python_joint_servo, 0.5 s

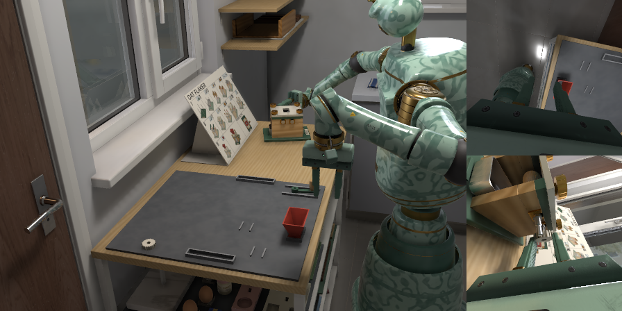R joints 67 72 -99 61 0 90 -69, 513 -446 85, 57 82 0, 0 1 100, 31. L joints 106 100 -79 125 147 -132 -26, 322 459 208, -1 0 -100, 99 -17 -1, 38. Torso joints 263. Base. Camera 339 1448 772, 18 -89 -43, -98 -18 -5
right.servo_j([1.176, 1.262, -1.735, 1.065, -0.006, 1.562, -1.208])
right.gripper.move(0.031)
left.servo_j([1.855, 1.748, -1.381, 2.184, 2.563, -2.297, -0.448])
left.gripper.move(0.038)
torso.move(0.263)
base.move(0.000, 0.000, 0.000)

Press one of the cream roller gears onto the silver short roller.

right.servo_j([1.174, 1.285, -1.728, 1.141, 0.019, 1.498, -1.204])
right.gripper.move(0.000)
